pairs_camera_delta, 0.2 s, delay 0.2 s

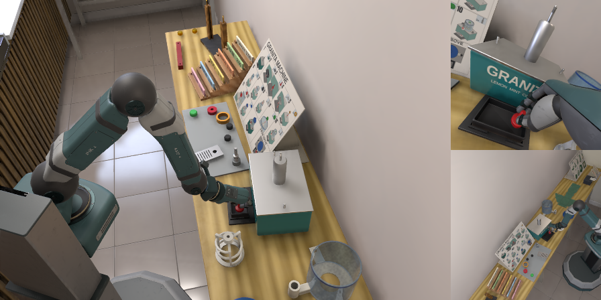R 45 176 1313, 10 45 89, 99 5 -14, 4, tips 14 37 124, 24 55 126, 6 57 125. Base. Camera 1954, -6 -67 -74

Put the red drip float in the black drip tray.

position x=+0 y=+12 z=+12 rotation rx=-0.3 ry=+0.0 rz=-1.0 grip=-4 thumb thumb_x=+2 thumb_y=+6 thumb_z=-1 index index_x=+0 index_y=-4 index_z=-1 middle middle_x=+0 middle_y=-3 middle_z=-1 | base forward=+0 left=+0 turn_left=+0.0
